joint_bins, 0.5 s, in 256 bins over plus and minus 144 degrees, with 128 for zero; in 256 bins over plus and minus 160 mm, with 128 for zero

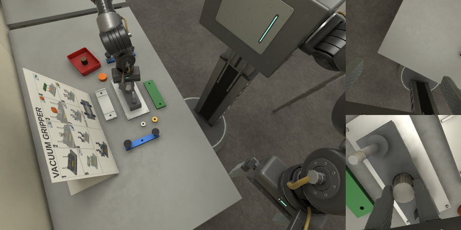R joints 85 33 -113 107 -67 -11 -76, 459 -238 86, 0 0 -100, 86 -51 0, 28. L joints 137 33 -133 95 -74 37 142, 533 342 434, 0 0 -100, 0 -100 0, 110. Torso joints 843. Base. Camera 714 206 840, -38 -25 -89, -73 67 12

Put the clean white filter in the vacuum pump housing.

127 128 128 127 129 127 127 52 128 128 128 128 128 128 128 255 128 128 128 128
